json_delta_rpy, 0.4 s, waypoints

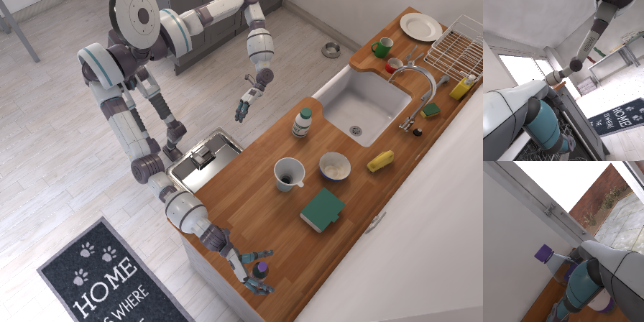R 1195 -195 843, 68 72 -15, 72 -69 -2, 114, tips 21 -9 153, 30 128 154, 5 123 155. L 502 305 673, 21 -54 -81, -27 77 -58, 62, tips 21 -17 154, 30 -99 155, 5 -99 154. Base. Camera 1260 -494 2147, -33 36 -87, 67 74 5

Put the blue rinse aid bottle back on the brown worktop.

{"right": {"position": {"x": -34.7, "y": -36.6, "z": 39.3}, "rotation": {"roll": 0.1, "pitch": 0.0, "yaw": 0.0}, "grip": 0.94, "thumb": {"thumb_x": 0.0, "thumb_y": 1.0, "thumb_z": 0.0}, "index": {"index_x": 0.0, "index_y": -4.2, "index_z": 0.4}, "middle": {"middle_x": 0.1, "middle_y": 0.3, "middle_z": 0.0}}, "left": {"position": {"x": 0.1, "y": 0.1, "z": 0.0}, "thumb": {"thumb_x": -0.1, "thumb_y": 0.2, "thumb_z": 0.0}, "middle": {"middle_x": -0.2, "middle_y": -0.2, "middle_z": -0.2}}, "base": {"forward": -0.2, "left": 0.1, "turn_left": 0.0}}
